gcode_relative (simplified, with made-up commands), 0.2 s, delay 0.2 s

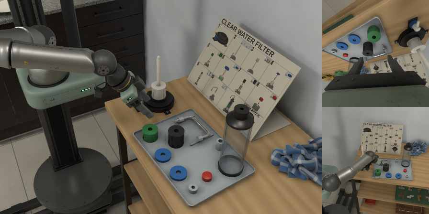R 490 226 152, 16 54 -83, -95 32 3, 72. Base. Camera 1289 -148 906, -67 35 -65, 47 88 0

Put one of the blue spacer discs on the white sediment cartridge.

G91 G1 X42.6 Y-8.3 Z-14.5 A1.2 B-0.3 C7.1 S75.6
